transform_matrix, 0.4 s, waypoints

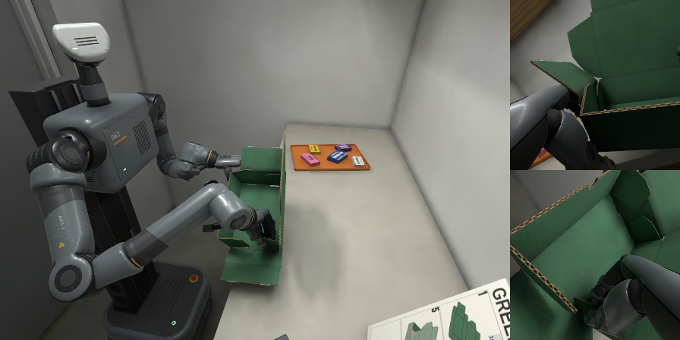R 576 -130 894, 37 -1 -93, 3 100 0, 0, tips 15 32 124, 24 48 123, 6 46 120, -13 48 119. L 481 83 947, 56 -2 -83, -81 -22 -54, 76, tips 17 -7 124, 29 -106 122, 6 -92 125, -16 -90 121. Base. Camera 676 -673 1483, -18 83 -53, 98 20 -3
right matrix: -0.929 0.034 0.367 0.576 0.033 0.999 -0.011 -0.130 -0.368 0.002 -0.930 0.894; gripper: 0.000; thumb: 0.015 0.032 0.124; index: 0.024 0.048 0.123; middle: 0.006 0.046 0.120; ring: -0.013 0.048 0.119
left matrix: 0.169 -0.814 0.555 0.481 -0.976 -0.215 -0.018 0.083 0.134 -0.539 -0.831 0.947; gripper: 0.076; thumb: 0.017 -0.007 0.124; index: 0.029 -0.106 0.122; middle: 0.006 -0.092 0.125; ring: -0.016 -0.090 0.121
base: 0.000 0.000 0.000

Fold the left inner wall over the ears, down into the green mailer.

right matrix: -0.930 0.037 0.365 0.584 0.038 0.999 -0.004 -0.134 -0.365 0.010 -0.931 0.890; thumb: 0.021 0.069 0.108; index: 0.023 0.033 0.116; middle: 0.006 0.045 0.120; ring: -0.013 0.047 0.118
left matrix: 0.132 -0.880 0.456 0.492 -0.991 -0.124 0.047 0.077 0.016 -0.458 -0.889 0.943; thumb: 0.017 0.001 0.123; index: 0.027 -0.086 0.125; middle: 0.006 -0.095 0.125; ring: -0.017 -0.095 0.121
base: 0.000 0.000 -0.001
